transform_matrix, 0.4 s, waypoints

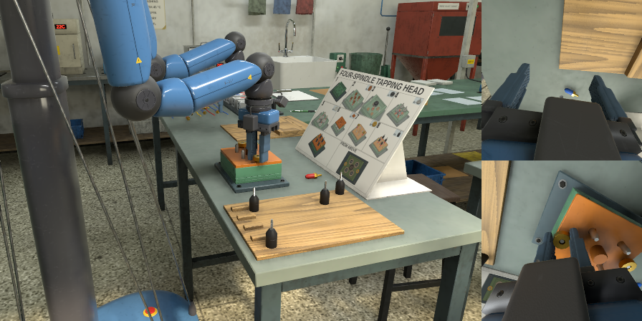R 397 -72 80, 0 0 -100, -65 76 0, 25. L 431 361 115, 0 0 -100, 100 -2 0, 94. Base. Camera 126 -1031 415, 22 92 -33, 97 -23 0
right matrix: -0.758 -0.653 -0.001 0.397 -0.653 0.758 0.002 -0.072 -0.001 0.002 -1.000 0.080; gripper: 0.025
left matrix: 0.018 1.000 -0.003 0.431 1.000 -0.018 0.001 0.361 0.001 -0.003 -1.000 0.115; gripper: 0.094
base: 0.000 0.000 0.000

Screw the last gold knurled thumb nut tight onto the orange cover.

right matrix: -0.783 -0.622 -0.001 0.397 -0.622 0.783 0.001 -0.072 0.000 0.002 -1.000 0.080; gripper: 0.040
left matrix: 0.018 1.000 -0.003 0.432 1.000 -0.018 0.001 0.361 0.001 -0.003 -1.000 0.115
